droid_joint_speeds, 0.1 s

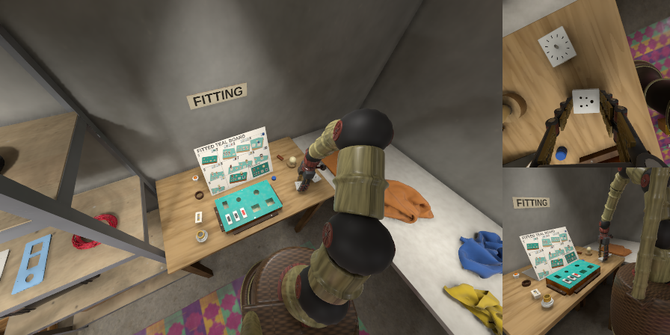R joints 17 21 35 93 0 30 -106, 545 -153 37, 0 0 -100, -100 0 0, 55. Torso joints 262. Base. Camera 48 184 908, 59 -5 -80, -8 -100 0

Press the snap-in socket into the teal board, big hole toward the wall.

[0.00, 0.00, 0.00, 0.00, 0.00, 0.00, 0.00, 0.69, 0.000, 0.000, 0.000, 0.00]
